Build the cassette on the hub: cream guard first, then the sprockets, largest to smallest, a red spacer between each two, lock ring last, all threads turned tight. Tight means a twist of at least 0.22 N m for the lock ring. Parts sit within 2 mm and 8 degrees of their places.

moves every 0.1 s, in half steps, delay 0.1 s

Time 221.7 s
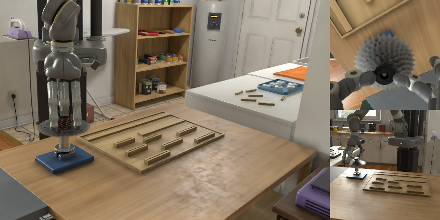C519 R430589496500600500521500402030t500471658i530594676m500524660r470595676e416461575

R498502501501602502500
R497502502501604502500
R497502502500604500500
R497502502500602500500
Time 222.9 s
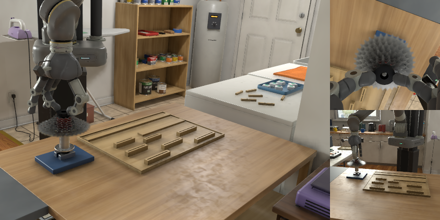C519 R430589496501600500416501555030t500471658i530594677m500524660r470595676e440468580

R501502502501602502500
R501502502500602500500
R501502502500602500500
R501502502501600502500
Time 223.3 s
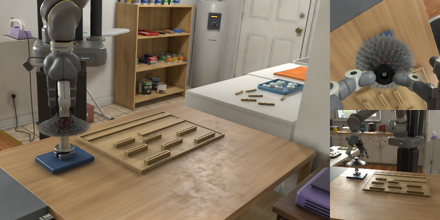C519 R430589497500600500480500598030t500471658i530594677m500524660r470595676e450474583

R501502502501582502500
R500502500500560500500
R500502500500532500500
R500502500500510500500
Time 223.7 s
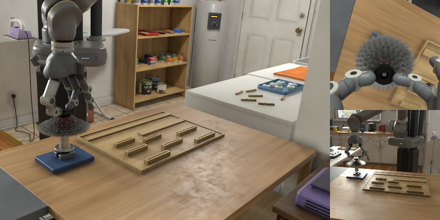C519 R430589497500600500536500593030t500471658i530594677m500524660r470595676e458482584

hold
hold
Rt500504499m500494498e507510500
R500500500500496500500t500499500m500499500e513516501
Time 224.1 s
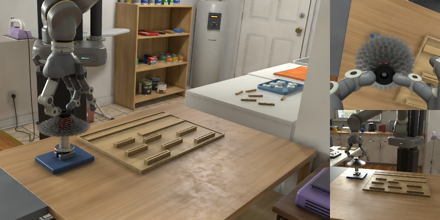C519 R430589497500600500545500589030t500471658i530594677m500524660r470595676e458482584

R500502500500476500500t500498500m500501500e507510500
R498504501500450500500t500497500m500503500
R498504501500424500500t500496500m500505500
R498502501502404499500t500495500i500509496m500506500r500508496
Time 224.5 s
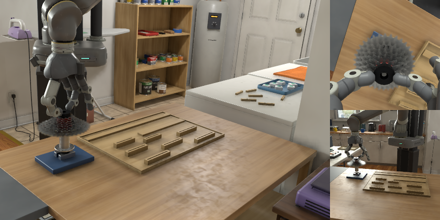C519 R430589497500600500528500596032t500470658i530594677m500525660r470595676e459483584

R500500500500396500500i500517491m500506500r500517491e446452489
R499500498500396500500i500517490m500503500r500517491
R497498500500394500500t500500499i500516489r500516489
R499498498500394500500t500501500i500515489r500514489
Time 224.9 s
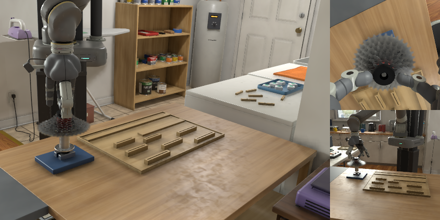C519 R430589497500600500454500589043t500465658i530608670m500532660r470609669e448474582

R500500500500394500500i500512491r500511491
R500500500500394500500t500501500r500508494
R499498498500394500500i500503497
R499498498500394500500i500501499
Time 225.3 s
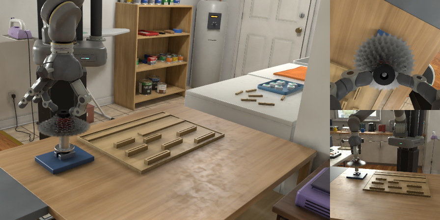C519 R430589497500600500404500527042t500466658i530624658m500532660r470623658e438468580

R500500500502392499500
R500500500502392499500
R499498498500394500500
R500498500500394500500
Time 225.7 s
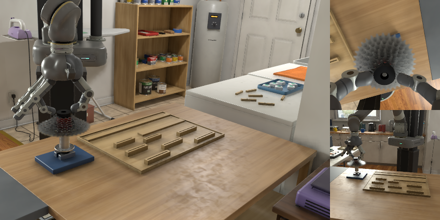C519 R430589496500600500415500447042t500466658i530625657m500532660r470625657e429464578

R503500500500394500500
R502500499502394499500
R500500500502394499500
R500500500500394500500
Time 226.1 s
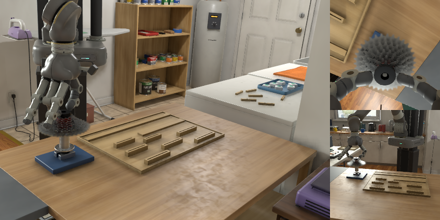C519 R430589496500600500481500402042t500466658i530625657m500532660r470625657e421462576

R500500500500394500500
R500500500502392499500
R500500500502392499500
R501498502500394500500
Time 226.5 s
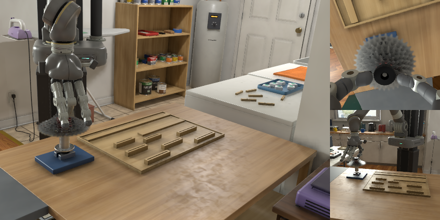C519 R430589496500600500559500419042t500466658i530625657m500532660r470625657e413461574

R501498502500394500500
R501500502500394500500
R498502501502394499500
R498500501502394499500
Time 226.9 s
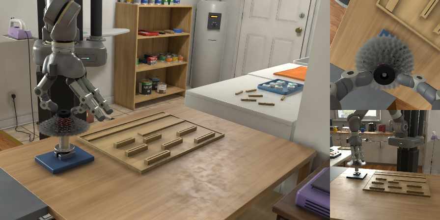C519 R431589496500600500599500488042t500466658i530625657m500532660r470625657e406461572

R498500501500392500500e477502494
R500500500500396500500
R501500502500414500500
R500500500500438500500
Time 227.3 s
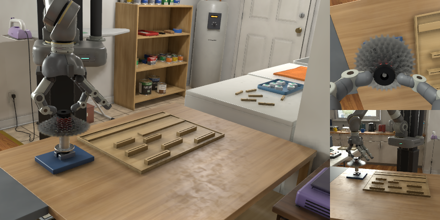C519 R431589497500600500577500564042t500466658i530625657m500532660r470625657e400462570

R498500501500464500500
hold
hold
Rt500504500m500497500
